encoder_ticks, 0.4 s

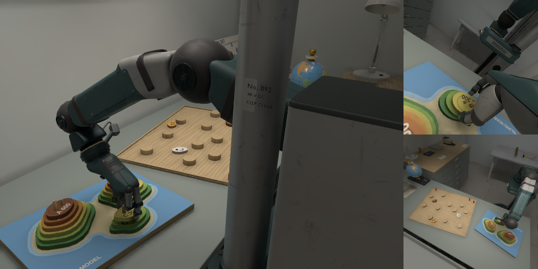R joints -89 65 57 97 -170, 90 524 59, 10 -3 -99, -15 -99 2, 28, tips 14 17 125, 15 73 126, 7 45 63. Torso joints 598. Base. Camera -381 42 541, 78 48 -40, 54 -84 3
1036,2782,2692,3155,110,28,14,17,125,15,73,126,7,45,63,598,0,0,2048

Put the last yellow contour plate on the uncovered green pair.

1037,2782,2691,3155,110,35,13,11,125,16,79,126,7,45,63,598,0,0,2048
